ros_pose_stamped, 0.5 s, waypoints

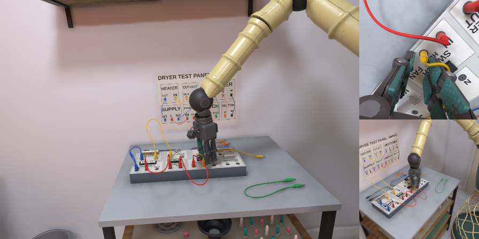R 674 -59 81, -3 -9 -100, 94 -35 0, 25. Camera 176 597 499, 66 -68 -30, -73 -68 -6
pose: {position: {x: 0.6741, y: -0.0592, z: 0.0810}, orientation: {x: 0.821, y: 0.568, z: -0.039, w: 0.028}}
gripper: {position: 0.0254}

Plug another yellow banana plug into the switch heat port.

pose: {position: {x: 0.6726, y: -0.0643, z: 0.1222}, orientation: {x: 0.824, y: 0.565, z: -0.044, w: 0.031}}
gripper: {position: 0.0303}
